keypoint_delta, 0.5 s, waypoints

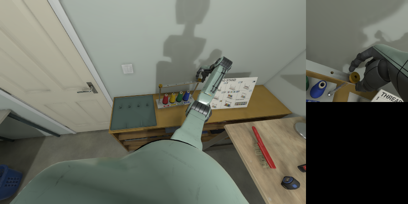R 400 581 667, -1 100 3, 6 -3 100, 6, tips 1 39 149, 40 74 150, 8 54 84, -13 51 74. Base. Head 24 54. Camera 865, 0 81 59, 100 0 0

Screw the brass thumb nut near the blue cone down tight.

R500500500501499506500500494t512507499i492493498m500500499r500500499 B500500500
